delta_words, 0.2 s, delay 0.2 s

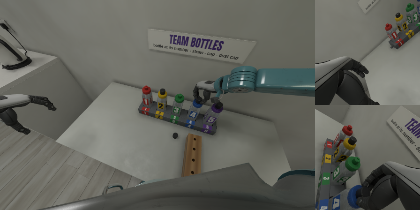R 215 407 361, 4 100 3, -44 -1 90, 25, tips 15 25 124, 21 64 125, 4 64 126. L -428 329 198, 0 100 0, -26 0 -96, 85, tips 15 3 124, 21 -97 125, 4 -97 125. Base. Camera 622, 0 78 62, 100 0 0

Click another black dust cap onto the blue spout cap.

R right 3 up 16 near 5 tipnear 1 tipleft 2 open 9t500495500i500506500m500507500 L right 0 close 1t500500500i500500500m500499500 B500500500
